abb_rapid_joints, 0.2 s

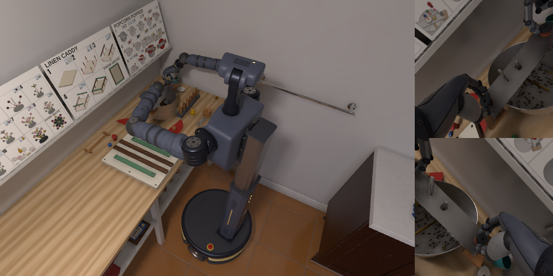R joints 81 44 -82 66 87 -52 -6, 701 -286 1002, -1 0 -100, 90 45 -1, 20, tips 14 28 124, 24 63 125, 7 63 125, -10 40 61, -21 40 55. L joints 82 10 -87 78 47 -75 69, 635 -38 1002, 0 1 -100, -100 6 0, 20, tips 16 -28 124, 25 -62 126, 6 -63 125, -9 -40 61, -20 -39 55. Torso joints 743. Base. Camera -334 761 2090, 36 -56 -75, -79 -60 7
T_ROB_R: MoveAbsJ [80.9,43.9,-81.9,65.7,87.2,-52.4,-6.5], vmax, fine, tool0;
T_ROB_R: g_MoveTo 20.4;
T_ROB_R: Set_thumb [14.1,28.0,123.9];
T_ROB_R: Set_index [24.2,63.4,125.3];
T_ROB_R: Set_middle [6.8,63.4,125.4];
T_ROB_R: Set_ring [-9.7,40.2,60.8];
T_ROB_R: Set_little [-20.9,40.1,54.8];
T_ROB_L: MoveAbsJ [81.9,9.9,-86.6,78.1,47.2,-75.5,68.9], vmax, fine, tool0;
T_ROB_L: g_MoveTo 19.9;
T_ROB_L: Set_thumb [16.0,-28.0,124.1];
T_ROB_L: Set_index [24.8,-62.3,125.6];
T_ROB_L: Set_middle [6.0,-63.4,125.0];
T_ROB_L: Set_ring [-9.4,-40.3,61.0];
T_ROB_L: Set_little [-20.5,-39.1,55.1];
Set_torso [743.3];
Set_base [0.0,0.0,0.0];

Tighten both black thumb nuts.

T_ROB_R: MoveAbsJ [82.4,44.4,-85.1,73.4,68.3,-54.5,28.2], vmax, fine, tool0;
T_ROB_R: g_MoveTo 5.4;
T_ROB_R: Set_thumb [18.3,56.7,113.1];
T_ROB_R: Set_index [21.2,47.8,120.1];
T_ROB_R: Set_middle [5.8,48.2,118.1];
T_ROB_R: Set_ring [-9.7,40.2,58.8];
T_ROB_R: Set_little [-20.8,40.1,53.1];
T_ROB_L: MoveAbsJ [82.3,14.6,-86.6,78.9,56.5,-62.8,46.9], vmax, fine, tool0;
T_ROB_L: g_MoveTo 4.9;
T_ROB_L: Set_thumb [17.1,-55.4,113.8];
T_ROB_L: Set_index [21.7,-46.7,119.7];
T_ROB_L: Set_middle [5.4,-49.9,118.8];
T_ROB_L: Set_ring [-9.5,-40.3,58.4];
T_ROB_L: Set_little [-20.5,-39.1,53.2];
Set_torso [741.9];
